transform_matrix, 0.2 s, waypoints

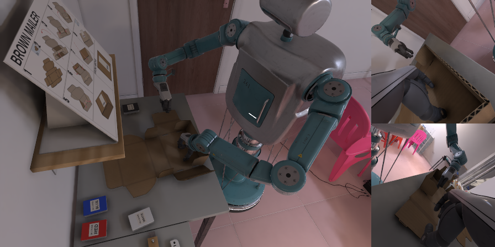R 430 -243 53, 11 8 -99, 12 99 10, 22, tips 17 21 106, 17 73 107, 6 43 74. L 455 1 17, 26 -3 -97, 12 99 0, 37, tips 13 -10 124, 14 -81 125, 6 -43 73. Base. Camera 776 473 822, -38 -56 -73, -87 48 9
right matrix: -0.986 0.123 0.110 0.430 0.132 0.988 0.084 -0.243 -0.099 0.098 -0.990 0.053; gripper: 0.022; thumb: 0.017 0.021 0.106; index: 0.017 0.073 0.107; middle: 0.006 0.043 0.074
left matrix: -0.958 0.124 0.257 0.455 0.119 0.992 -0.035 0.001 -0.259 -0.003 -0.966 0.017; gripper: 0.037; thumb: 0.013 -0.010 0.124; index: 0.014 -0.081 0.125; middle: 0.006 -0.043 0.073
base: 0.000 0.000 0.000

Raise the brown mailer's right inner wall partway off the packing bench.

right matrix: -0.986 0.121 0.115 0.430 0.133 0.986 0.102 -0.251 -0.101 0.116 -0.988 0.026; gripper: 0.023; thumb: 0.017 0.020 0.107; index: 0.016 0.072 0.108; middle: 0.006 0.044 0.074
left matrix: -0.962 0.125 0.244 0.454 0.120 0.992 -0.033 0.004 -0.246 -0.003 -0.969 0.004; gripper: 0.042; thumb: 0.015 -0.009 0.124; index: 0.015 -0.086 0.125; middle: 0.006 -0.043 0.072
